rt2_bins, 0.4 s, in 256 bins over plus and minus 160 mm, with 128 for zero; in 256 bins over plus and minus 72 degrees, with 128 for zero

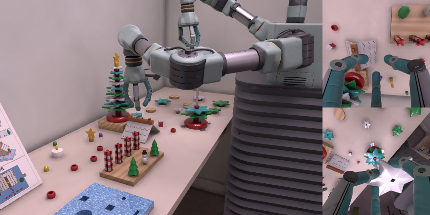R 434 -99 348, -10 0 -99, -99 6 10, 37, tips 0 -1 142, 35 17 146, -36 18 146. L 550 256 163, -5 -9 -99, -33 94 -7, 36, tips 0 26 146, 23 -13 146, -23 -13 146. Base. Camera 198 1144 455, 27 -91 -30, -96 -29 1

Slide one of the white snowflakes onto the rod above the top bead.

0 110 136 127 129 128 131 214 128 128 128 128 128 128 128 128 128 155 168 103 134 125 139 191 128 128 128 128 128 128 128 128 128 128 128 128
